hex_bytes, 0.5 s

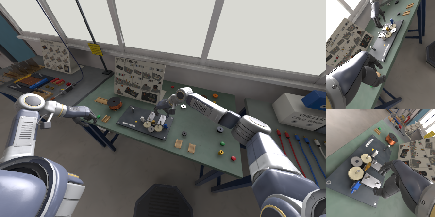R -5 570 440, 0 100 0, -93 0 36, 48, tips 15 15 124, 24 78 125, 6 78 125, -10 41 65, -21 39 59. L -399 507 331, 0 100 0, -84 0 -54, 11, tips 14 -28 124, 15 -66 125, 6 -43 74, -10 -40 66, -21 -40 59. Base. Head 6 49. Camera 638, 0 75 66, 100 0 0

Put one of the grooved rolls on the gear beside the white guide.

7FD7FE70180080080081580080080080080C8008007F27FF800800800800800800800800800800800800E12800800800800800800800800800800800800800800800800800800800800
